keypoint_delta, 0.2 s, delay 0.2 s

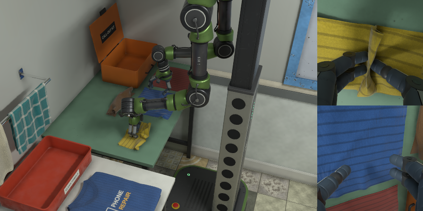R 6 1314 1879, -29 95 11, -89 -31 32, 60, tips 0 -39 146, 12 38 147, -12 38 146. L -107 1385 1579, 0 100 -2, 35 2 94, 2, tips 0 9 141, 12 -10 144, -12 -11 144. Base. Camera 1401, 1 60 80, 100 -1 0

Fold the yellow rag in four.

R500500500504502499496499502t500500500i500500500m500500500 L500500500499501496502501504t500484492i500515494m500514495 B500500500
